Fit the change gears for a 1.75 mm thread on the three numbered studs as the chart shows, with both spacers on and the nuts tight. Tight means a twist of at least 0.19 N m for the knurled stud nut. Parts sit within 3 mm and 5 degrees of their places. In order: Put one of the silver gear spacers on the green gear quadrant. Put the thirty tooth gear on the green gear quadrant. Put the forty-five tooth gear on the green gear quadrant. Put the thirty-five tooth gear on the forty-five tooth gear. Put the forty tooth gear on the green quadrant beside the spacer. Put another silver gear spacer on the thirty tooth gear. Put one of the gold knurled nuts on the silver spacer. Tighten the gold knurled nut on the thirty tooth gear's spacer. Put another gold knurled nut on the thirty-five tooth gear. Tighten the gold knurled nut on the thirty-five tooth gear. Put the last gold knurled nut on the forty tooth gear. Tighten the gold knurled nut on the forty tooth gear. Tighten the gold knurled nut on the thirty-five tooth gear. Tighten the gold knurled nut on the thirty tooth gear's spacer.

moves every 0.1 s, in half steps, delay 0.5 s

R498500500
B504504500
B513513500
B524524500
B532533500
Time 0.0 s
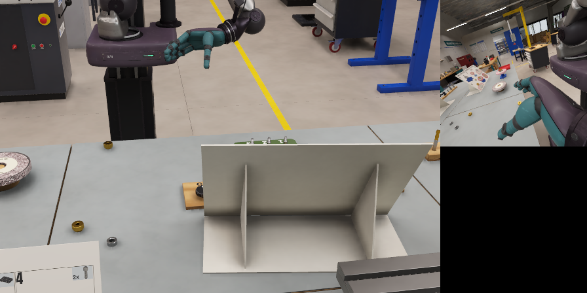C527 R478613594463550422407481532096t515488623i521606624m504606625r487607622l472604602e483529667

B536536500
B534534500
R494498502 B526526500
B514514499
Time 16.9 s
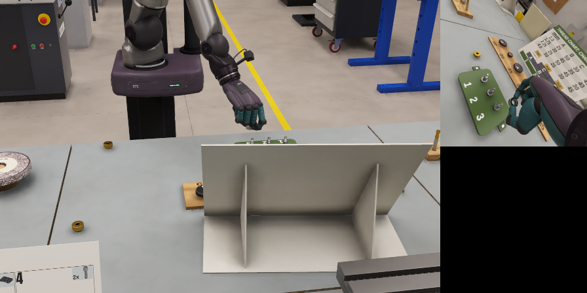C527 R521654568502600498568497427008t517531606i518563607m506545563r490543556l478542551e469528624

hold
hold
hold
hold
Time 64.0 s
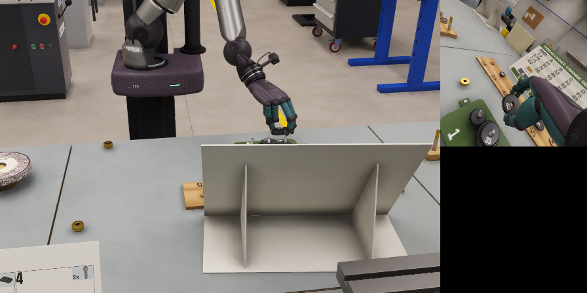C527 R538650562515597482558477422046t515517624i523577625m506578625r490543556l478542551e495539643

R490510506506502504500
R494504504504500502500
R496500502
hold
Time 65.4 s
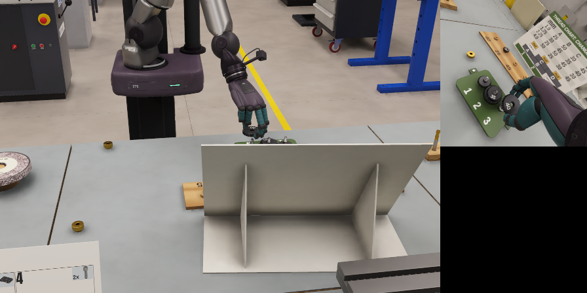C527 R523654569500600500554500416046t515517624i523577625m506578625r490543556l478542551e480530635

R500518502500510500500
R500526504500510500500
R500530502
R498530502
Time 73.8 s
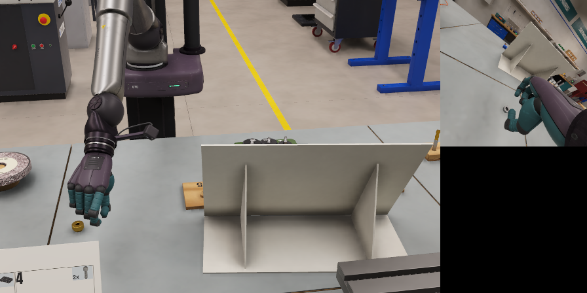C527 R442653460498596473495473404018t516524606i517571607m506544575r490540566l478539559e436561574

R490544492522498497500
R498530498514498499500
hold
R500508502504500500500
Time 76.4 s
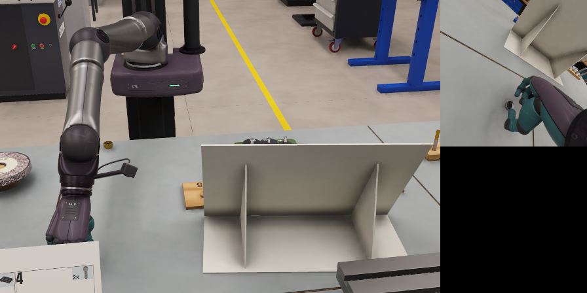C527 R434672451500600500494500400018t516524606i517571607m506544575r490540566l478539559e421595563

hold
hold
Rt501511500i501489500
Ri501488500
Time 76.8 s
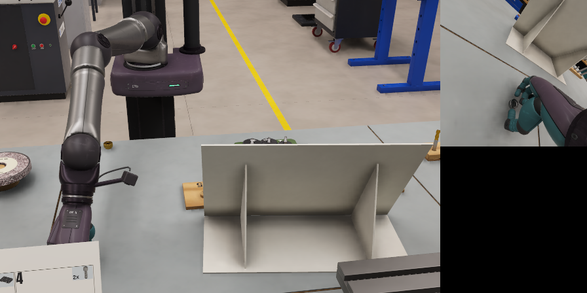C527 R434676451500600500494500400018t516524606i517571607m506544575r490540566l478539559e422598563

Rt501510500i501489500
Rt500501500i500500499
Rt500497499i500498498m500500499
Rt500499497i501495496m500500497r500500497l501501498
Rt500501497i501494497
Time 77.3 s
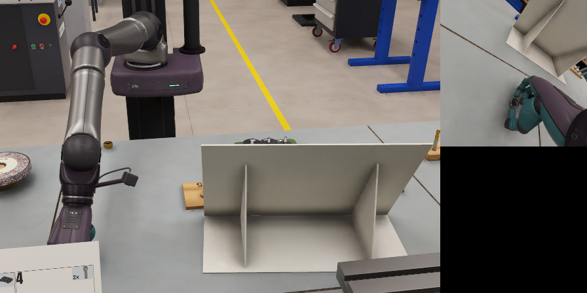C527 R434676451500600500494500400011t517528606i517566608m506544575r490540566l478539559e422598563

Rt501503498i501496498m500500497r500500497l501501497
Rt501505499i501495499m500500497r500500497
Ri501494499m500500497r500500497l500500498
Rt500505498i501493498m500500497r500500497l500500498
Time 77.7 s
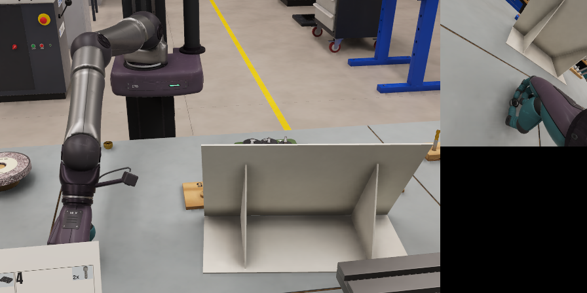C527 R434676451500600500494500400009t517529606i518563608m506544574r490540566l478539559e422598563

Rm500500497r500500497l500500498
hold
Rm500500497r500501497l500501498
R500496502
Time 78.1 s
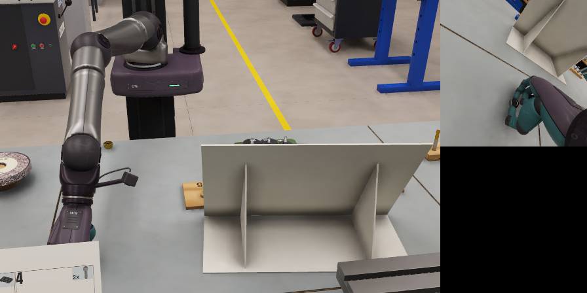C527 R434676451500600500494500400008t518530606i518562607m506544570r490540562l479540556e422598563

R500482502m500500497l500501498
R500464502496500500500
R502440506486500501500m500501498r499501499l500501499
R505422512474502503500e479404525
R515410525464502502500
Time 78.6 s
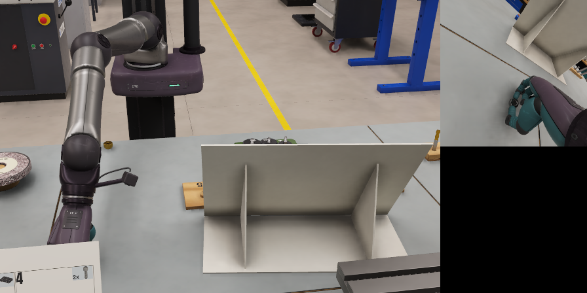C527 R434676451500600500494500400008t518530606i518562608m506544566r491540558l479540553e422598563

R524406535458500502500r500502499
R526424539464500502500
R524448537476498501500
R520476533486498499500
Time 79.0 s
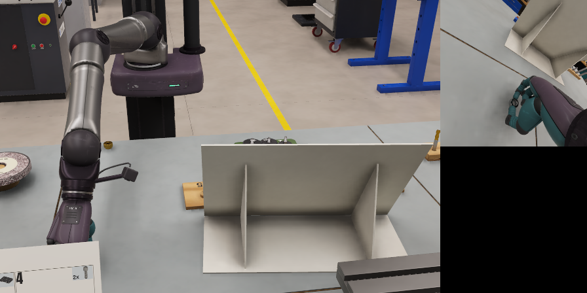C527 R435672451500600498494498400008t518530606i518562608m506544563r490541557l478541552e421594564

R519496529
R517494527494498500500
R517486525494500500500e650486513
R515480525492500500500e651498515
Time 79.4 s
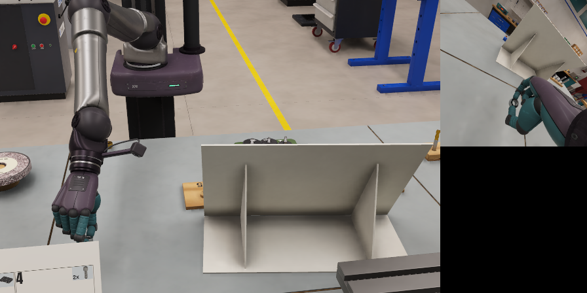C527 R437658454497597477494477403008t518530606i518562608m506545563r490543556l478542551e424572570

R515474523490500500500e635506518
R513474521490500502500e605510519
R511476521490500502500e583510518
R528482535492498502500e585504526
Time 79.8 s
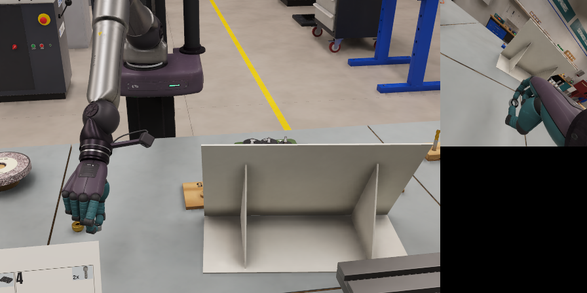C527 R441656458498596471495471404008t518530606i518562608m506545563r490543556l478542551e439564572

R553486563492496500500e598494545
R578488590494492500500e609486561
R593490605498490500500
R597494611500488502500
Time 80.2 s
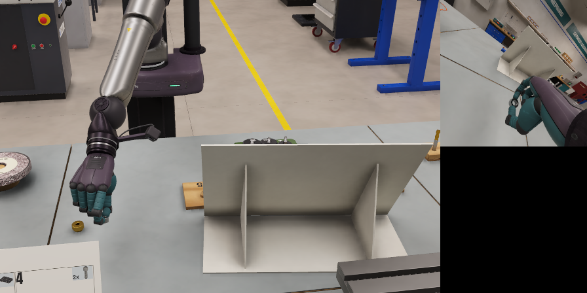C527 R444653461499594467495467406008t518530606i518562608m506545563r490543556l478542551e462563575

R597498613502488500500
R599500613504488500500
R599500613504486500500e566474589
R599500613504484500500
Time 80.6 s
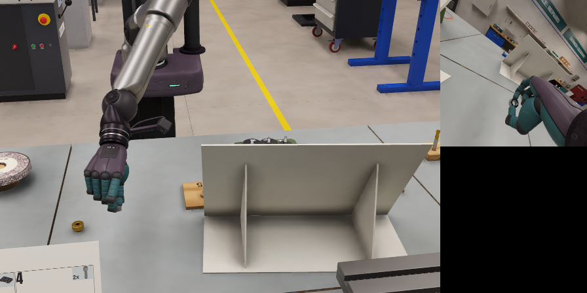C527 R451650469499593463497463407008t518530606i518562608m506545563r490543556l478542551e477563581

R599502615504484500500
R599500613504482500500
R599500613504482500500
R599498613502480500500e535482600
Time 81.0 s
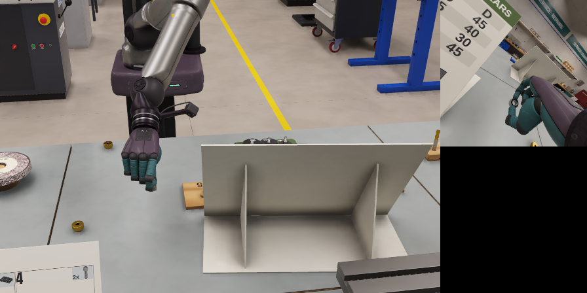C527 R469649488502593463504463407008t518530606i518562608m506545563r490543556l478542551e493557598

R599498613502480500500e533486602
R599498613502478500500e527488603
R599498613502478500500
R599500613502476500500
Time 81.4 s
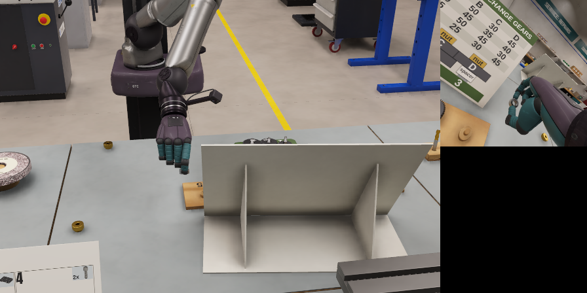C527 R483650504504593465511465407008t518530606i518562608m506545563r490543556l478542551e500554609

R599500613502476500500
R599500613502474500500
R599498611502474500500
R599498611508474502500e484480579
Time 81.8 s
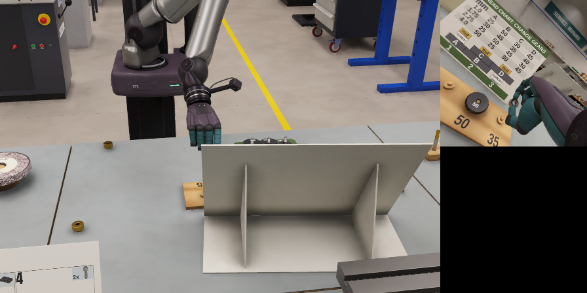C527 R499650522508594466521466409008t518530606i518562608m506545563r490543556l478542551e505552626

R599498611516474507500e461460554
R599502607525474513500e439442515
R599506603533474518500
R590510590533476520500
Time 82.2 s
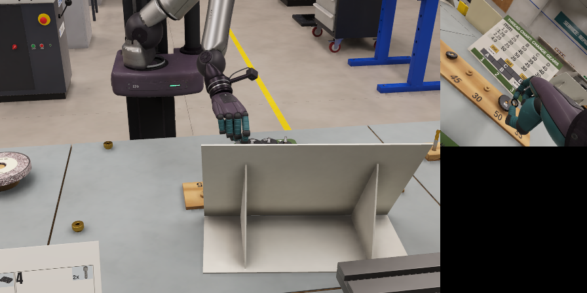C527 R515650539512594468533466412008t518530606i518562608m506545563r490543556l478542551e507550641

R575514574531480520500
R554516553523484515500
R534518534517490513500
R517516519512494509500
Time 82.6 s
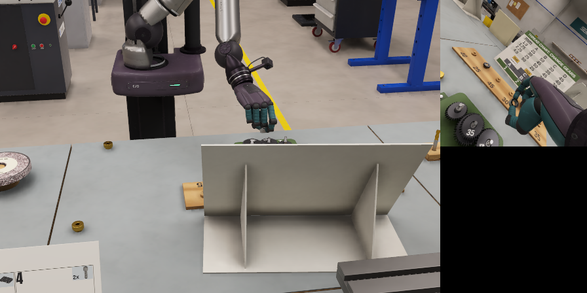C527 R532650557513596477546473416008t518530606i518562608m506545563r490543556l478542551e502545651

R508512510508498504500
R502508504
hold
hold
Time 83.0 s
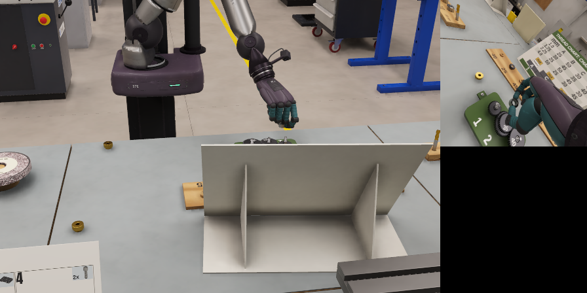C527 R544653570504600494558493419008t518530606i518562608m506545563r490543556l478542551e492536641

hold
hold
hold
hold
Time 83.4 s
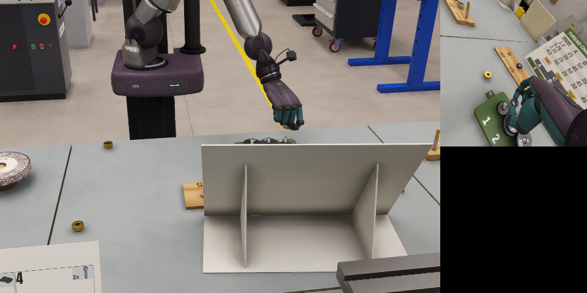C527 R547655573500600500560500420008t518530606i518562608m506545563r490543556l478542551e490536635

R496498502
hold
R496498502
hold
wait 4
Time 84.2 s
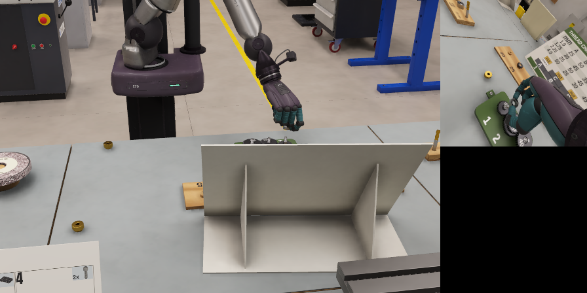C527 R546656573500600500560500420008t518530606i518562608m506545563r490543556l478542551e490536635

R496516500
R496532498
R496540498
R496534498t499504498i501492496
R496524500
R496520502
R498518502
R498516502
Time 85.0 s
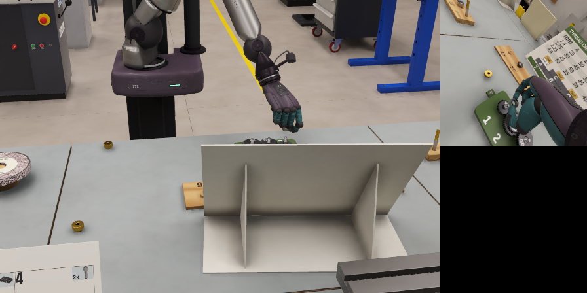C527 R546658573500600500560500420008t518530606i518562608m506545563r490543556l478542551e492537635

R498516500
R498516502
R498514502
R498512502
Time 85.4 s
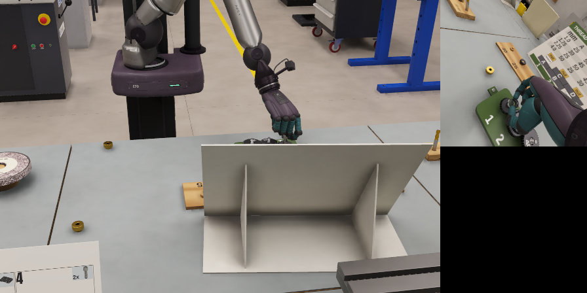C527 R546663572500600500560500420008t517530607i518562608m506545563r490543556l478542551e496540635

R498508500
hold
hold
hold
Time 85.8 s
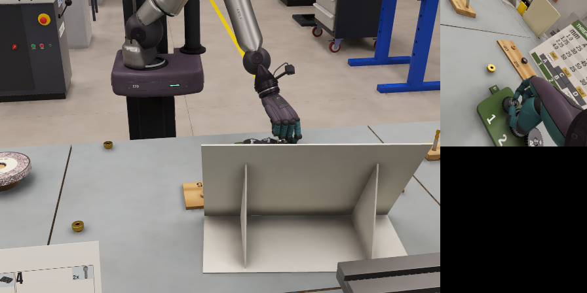C527 R546666572500600500560500420008t517530607i518562608m506545563r490543556l478542551e499542636

Rt500502499i501495498
Rt500501500i500499500
Rt500498500i500502500
Rt499496501i499504500
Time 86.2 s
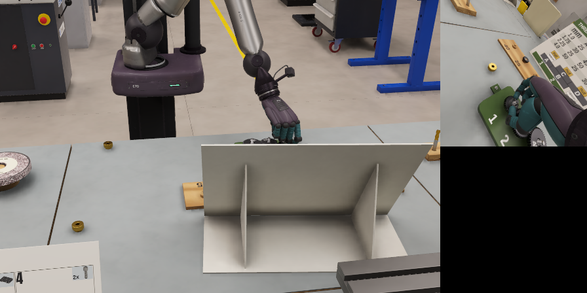C527 R546667572500600500560500420008t517530607i518562608m506545563r490543556l478542551e500544636

Rt499494500i499506500m500500502r500499501l500499501
Rt499495500i499505500m500499506r500499502l500500503
Rt500498499r500498506l501498505
Rt500501499m500500506r500499504l500499503
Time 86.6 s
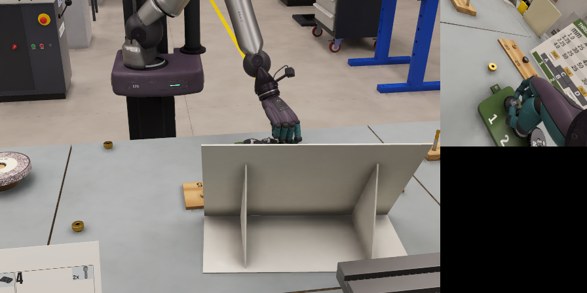C527 R546667572500600500560500420008t517530607i518562608m506545563r490543556l478542551e500544636

Rm500500506r500497504l501498504
Rr500498503
Ri500499499r500499503l501499503
Rm500500501r500500502
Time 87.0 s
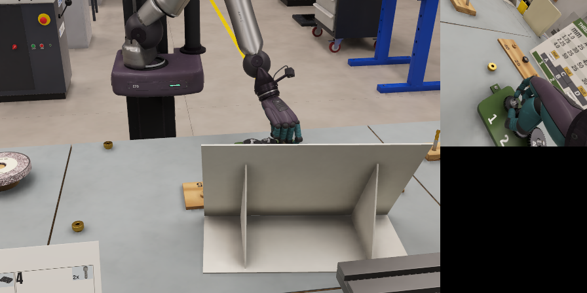C527 R546668572500600500560500420016t517525607i517568608m506544565r490542557l478541552e500544636

Rm500500501r500500502l500500502
Rr500500502
hold
R498480502r500501501
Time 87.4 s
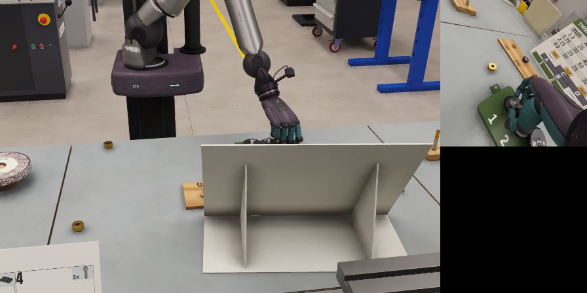C527 R546668572500600500560500420016t517525606i517569608m506544573r490539562l479539557e500544636

R498454502
R498432502
R496424502
R496438500
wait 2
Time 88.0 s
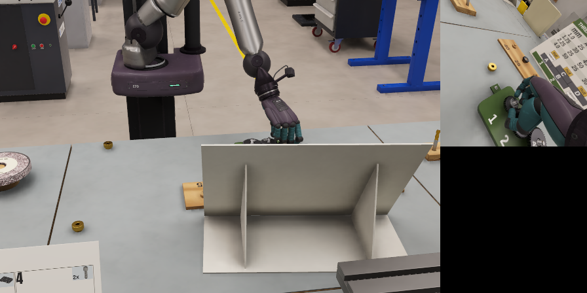C527 R546667572500600500560500420015t517526606i517568607m506544574r490539566l479539560e500543636

R500494502
hold
R498498502
Rt501499501i500501502
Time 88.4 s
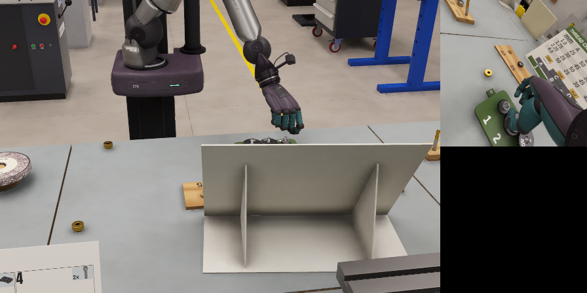C527 R546657572500600500560500420015t517526606i517568607m506544574r490540566l479539560e491536635

Rt501495507i498506509
Rt502484516i498519516
Rt500472517i498531514
Rt500471510i500526507
Rt499479502
Rt498490499i501507499
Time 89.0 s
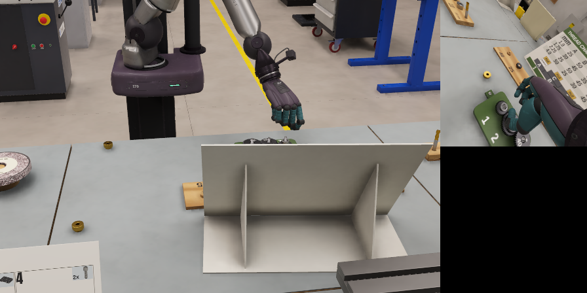C527 R546655572500600500560500420015t517526606i517569608m506544574r490540566l479539560e489535635

Rt497494499
hold
R500496502t499507501i500492502
R514484501496492498500t500511502i500488502
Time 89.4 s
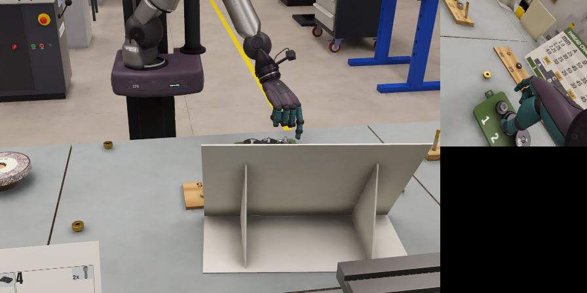C527 R546655572500600500560500420057t518499625i514599625m506544574r490540566l479539560e489535634

R532470502492486494500t500515501i500488501
R566468501488474489500t500512500i500488500
R596476503487466487500t500509500i500489500
R620496500492460492500t500511500i500488500
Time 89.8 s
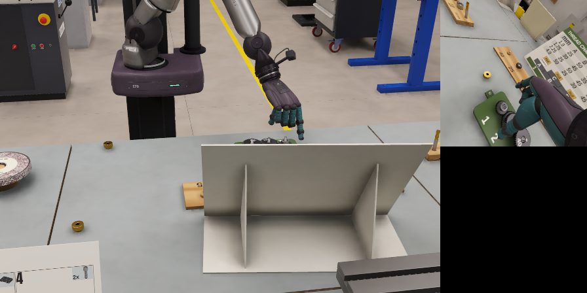C527 R546655572500600500560500420072t515488623i515606624m506544574r490540566l479539560e489535634

R626518498498458500500t500512500i500489500
R608536495506464504500i500490500
R578550494508470508500t500507500i500495500
R546548496508480508500t500502500i500497500
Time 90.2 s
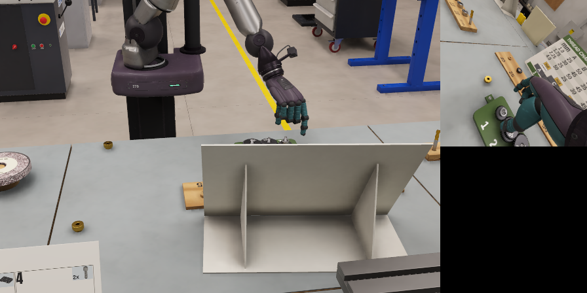C527 R550652572502600497565496424049t515503625i515591626m506544574r490540566l479539560e488535635

R522542499506486506500t500502500
R508528500504492504500t500501499i500495499
R502516502i500499500
Rt500501500
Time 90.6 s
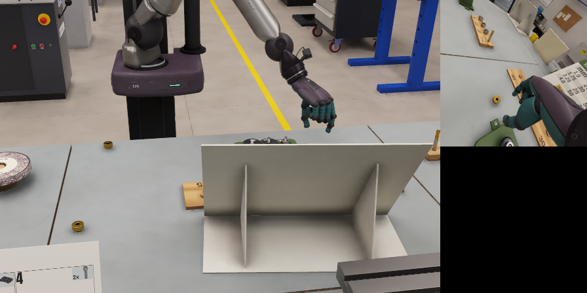C527 R570653572505600495580494440030t515516625i515577626m506544574r490540566l479539560e491540622

R500502502
hold
hold
hold
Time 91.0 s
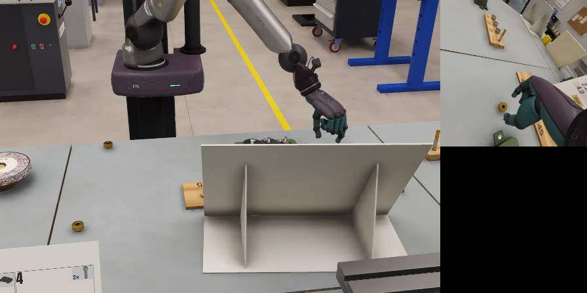C527 R576661571500600499585499448025t515519625i516574625m506544574r490540566l479539560e492547609

hold
hold
hold
R498518502
R500538502
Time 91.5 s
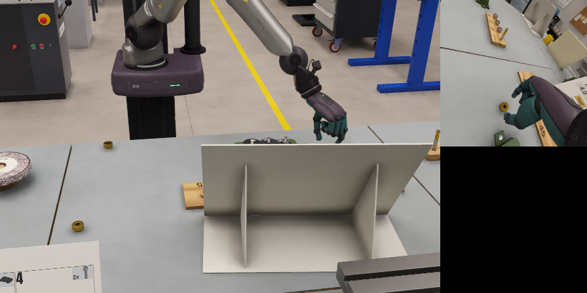C527 R576662571500600500586500448024t515520625i516573626m506544574r490540566l479539560e492548608

R500546504
R500542502
R498530502
R496524502
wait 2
R498502502
